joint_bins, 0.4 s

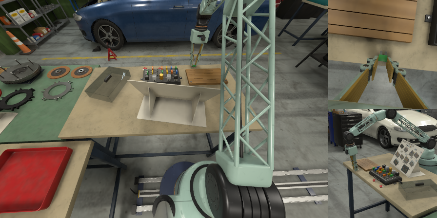R joints 6 52 69 -1 69 -5, 936 -101 30, -16 1 -99, 2 100 0, 28. Torso joints 24. Camera 53 207 583, 58 -3 -82, -4 -100 0

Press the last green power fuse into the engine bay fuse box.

129 111 148 147 110 81 34 128
